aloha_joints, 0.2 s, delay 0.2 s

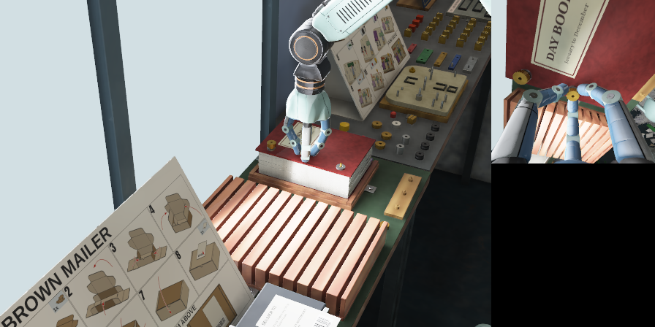R joints -15 28 101 -3 43 -168, 468 133 99, 0 0 -100, -99 -11 0, 17, tips 0 -17 147, 14 9 148, -14 8 148. Torso joints 259. Base. Camera -257 1132 894, 55 -62 -56, -74 -67 0
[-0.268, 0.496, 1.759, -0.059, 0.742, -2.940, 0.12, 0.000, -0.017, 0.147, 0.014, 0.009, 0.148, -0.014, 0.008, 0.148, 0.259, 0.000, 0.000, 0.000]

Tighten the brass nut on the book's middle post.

[-0.267, 0.498, 1.754, -0.056, 0.751, -2.943, 0.00, 0.000, -0.011, 0.144, 0.006, 0.003, 0.143, -0.005, 0.003, 0.142, 0.259, 0.000, 0.000, 0.000]
